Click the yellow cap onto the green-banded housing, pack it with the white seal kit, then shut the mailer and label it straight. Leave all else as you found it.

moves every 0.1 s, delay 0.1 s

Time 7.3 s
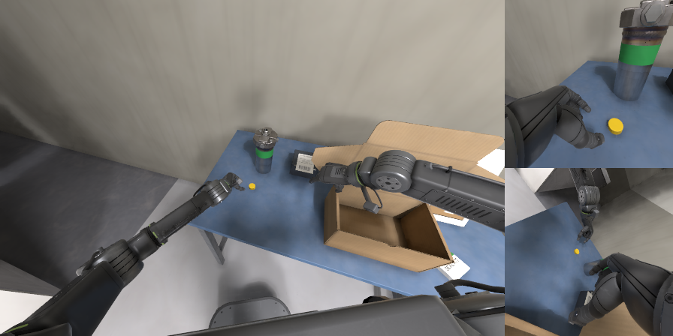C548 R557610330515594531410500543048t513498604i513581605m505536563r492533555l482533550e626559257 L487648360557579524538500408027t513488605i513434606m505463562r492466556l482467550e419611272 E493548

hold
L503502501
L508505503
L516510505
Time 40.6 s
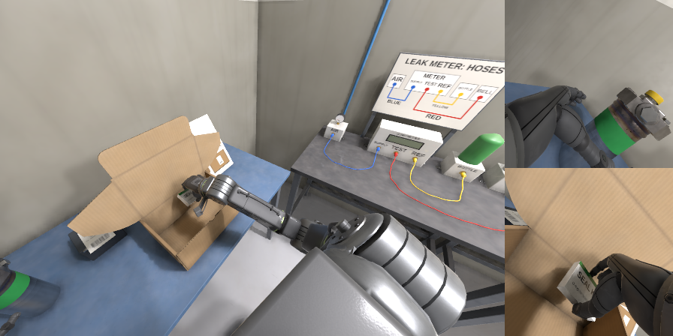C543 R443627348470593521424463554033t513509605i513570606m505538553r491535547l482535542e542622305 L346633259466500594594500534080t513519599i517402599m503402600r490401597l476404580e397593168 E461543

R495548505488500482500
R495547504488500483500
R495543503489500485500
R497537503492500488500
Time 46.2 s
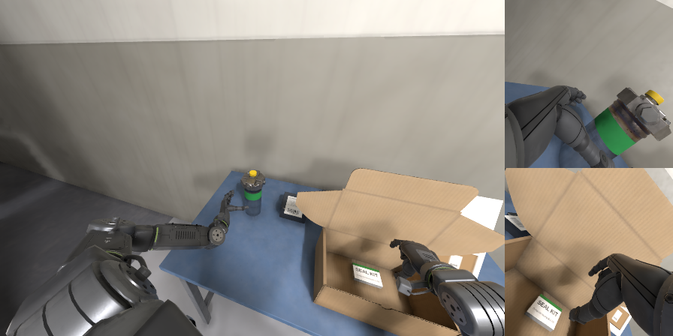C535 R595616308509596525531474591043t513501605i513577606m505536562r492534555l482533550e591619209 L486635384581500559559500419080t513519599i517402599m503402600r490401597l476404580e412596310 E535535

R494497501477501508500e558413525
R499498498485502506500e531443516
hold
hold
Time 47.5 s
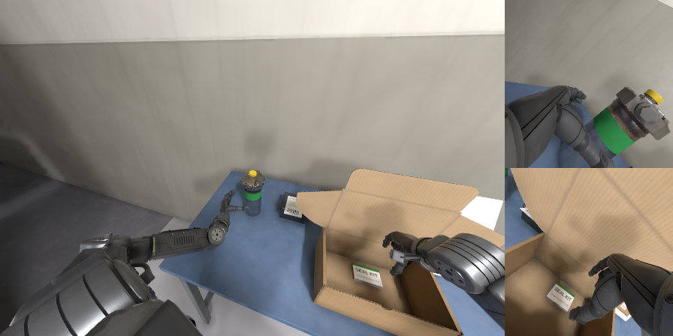C535 R592615309500600501533499594043t513501605i513577606m505536562r492534555l482533550e613590218 L486636384581500558558500419080t513519599i517402599m503402600r490401597l476404580e411604301 E535535

Le517537461
L499499499e523537461
Le530537461
Le535534463
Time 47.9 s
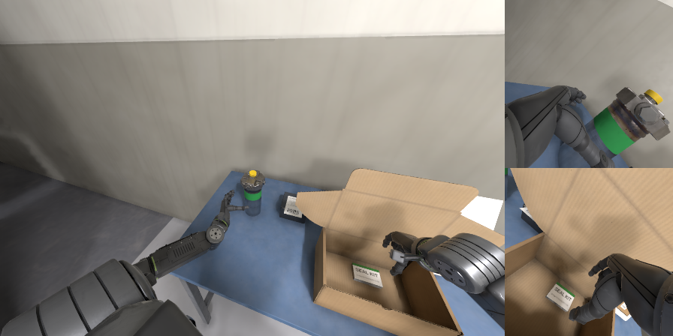C535 R592615309500600501533499594043t513501605i513577606m505536562r492534555l482533550e613590218 L486635384581500558558500419080t513519599i517402599m503402600r490401597l476404580e416617288 E535535

L499499499e529525473
Le517513486
hold
hold
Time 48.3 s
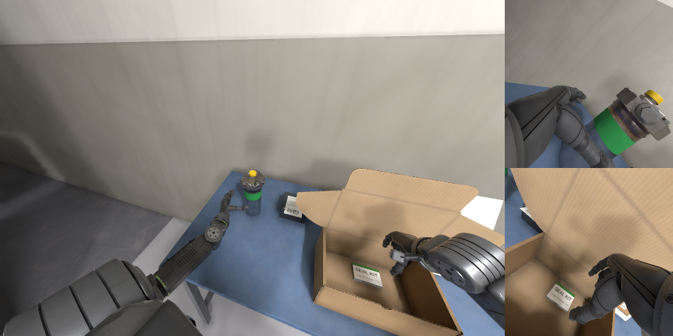C535 R592615309500600501534499594043t513501605i513577606m505536562r492534555l482533550e613590218 L486635384581500558558500419080t513519599i517402599m503402600r490401597l476404580e425626277 E535535

L506499504
L513499509
L521499515
L526499519
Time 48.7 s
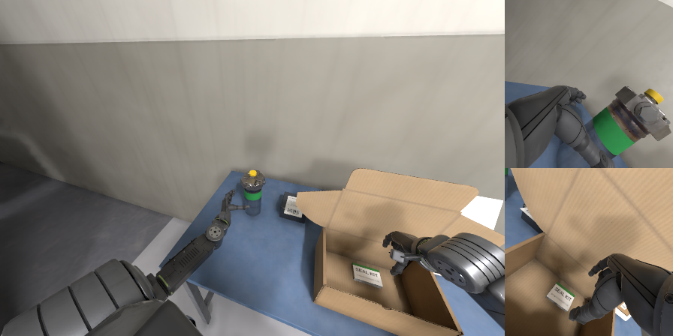C535 R592615309500600501533499594043t513501605i513577606m505536562r492534555l482533550e613590218 L488635385581500558558500419080t513519599i517402599m503402600r490401597l476404580e427626279 E535535

L526499520
L523498518
L518499514
L515499511
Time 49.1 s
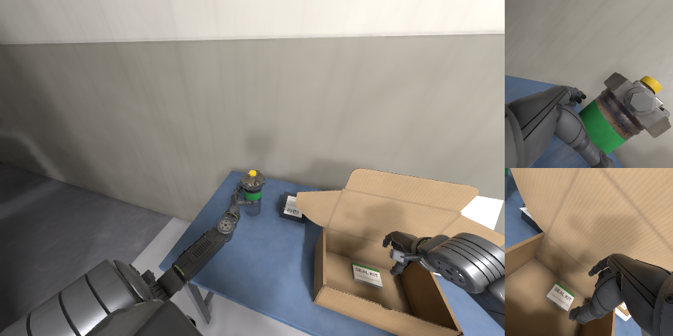C535 R592615309500600501533499594043t513501605i513577606m505536562r492534555l482533550e613590218 L496635392581500559559500419080t513519599i517402599m503402600r490401597l476404580e435627286 E535535

L509500507
hold
L501499500
Lt500496502i500504502m500503502r500502501l500502502
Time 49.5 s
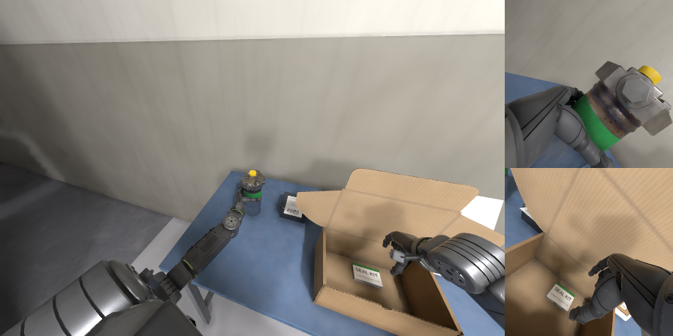C535 R592615309500600501533499594043t513501605i513577606m505536562r492534555l482533550e613590218 L500635396581500558558500419080t513519599i517402599m503402600r490401597l476404580e439627289 E535535

Lt500494503i500506503m500505503r500504503l500504503
Lm500505503
Lt500498501i500504503m500505503r500504503l500506504
Lt500502498i500503502m500505502r500505503l500506504
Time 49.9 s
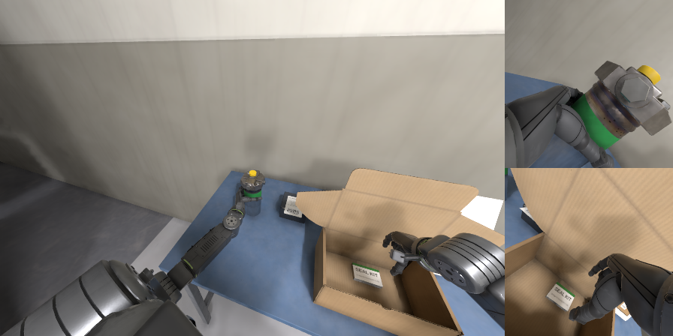C535 R592615309500600501533499594043t513501605i513577606m505536562r492534555l482533550e613590218 L501635395581500559559500419080t512516601i517407602m503406603r490404599l476408583e439627289 E535535

Li500504502m500505501r500505502l500504503
Li500505502m500505501r500506502l500503502
Li500504502r500505501l500502501
Lt500501500m500506500r500505500l500502501
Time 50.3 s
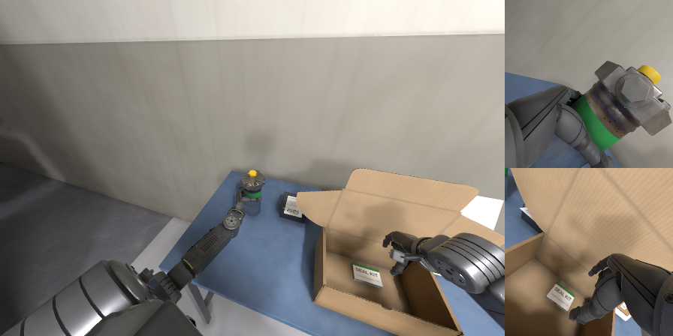C535 R592615309500600501533499594043t513501605i513577606m505536562r492534555l482533550e613590218 L501635396581500559559500419080t512517599i517411604m503412605r490410602l476413586e439627289 E535535

Li500505500m500505500r500505500
Li500505500m500505500r500504500
Li500505500m500506500r500505500
Li500505500r500505500
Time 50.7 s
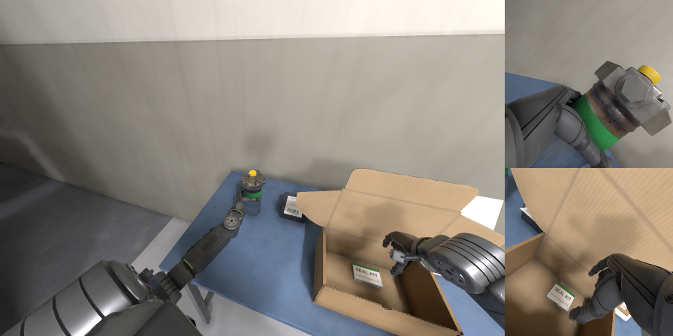C535 R592615309500600501533499594043t513501605i513577606m505536562r492534555l482533550e613590218 L501635396581500559559500419080t512518599i517418605m504417605r490416602l476415587e439627289 E535535

Li500505500m500505500r500505500
Li500505500m500505500r500505500
Lt500495502i500502500m500501500r500506500l500496498
Lt500484505i500507501m500504500r500502500
L500499498t501471506i500514501m500507500r500504500l500498499
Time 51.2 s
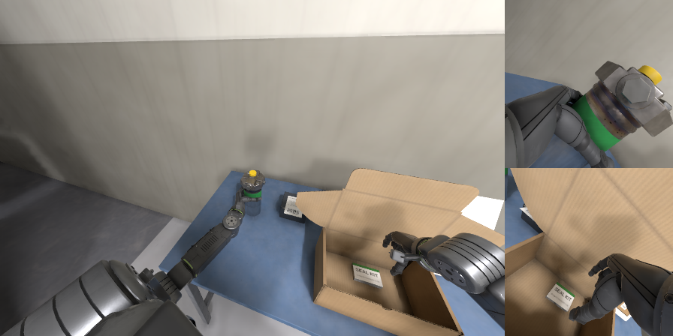C535 R592615309500600501533499594043t513501605i513577606m505536562r492534555l482533550e613590218 L501635396581500559559500419080t513517600i517423605m504423605r490422602l476414587e439627289 E535535

Lt501465503i500519500m500511499r500506500l500501501
Lt501470502i500521499m500512499r500508500
Lt501470501i500524498m500515498
Lt500470501
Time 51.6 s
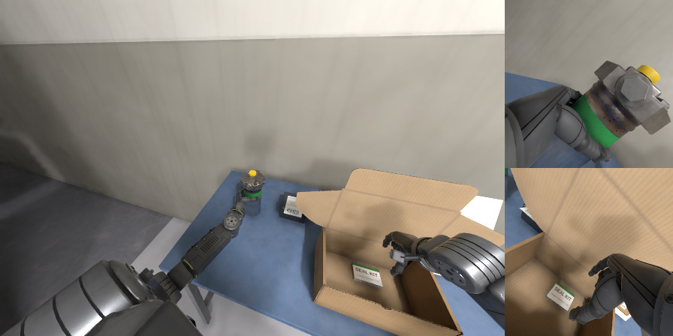C535 R592615309500600501534499594043t513501605i513577606m505536562r492534555l482533550e613590218 L501635395581500559559500419073t513508603i518422605m503422605r490421602l476413586e439628289 E535535

hold
Lt500471501
R501499498 L499498500
R510499492e507489490 L499494500
R522499483e514477477 L499489500
R539499471e518469460 L499481500
